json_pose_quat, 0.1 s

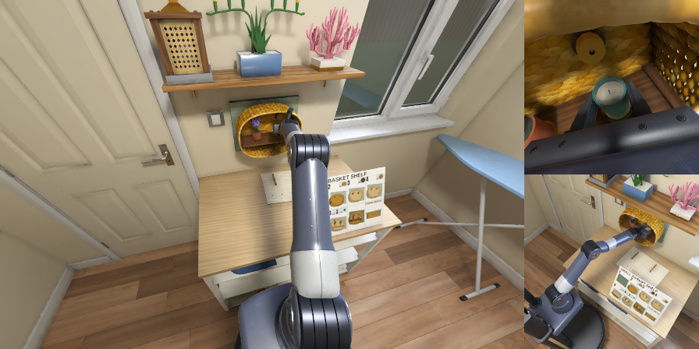R 854 -187 334, 85 -15 -50, -18 -98 0, 45. Base. Head -14 43. Camera 22 132 810, 71 -18 -68, -25 -97 0
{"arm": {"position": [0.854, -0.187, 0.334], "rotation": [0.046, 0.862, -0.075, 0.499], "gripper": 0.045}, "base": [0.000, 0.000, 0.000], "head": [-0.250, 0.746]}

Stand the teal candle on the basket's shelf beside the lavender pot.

{"arm": {"position": [0.854, -0.187, 0.332], "gripper": 0.066}, "head": [-0.252, 0.746]}
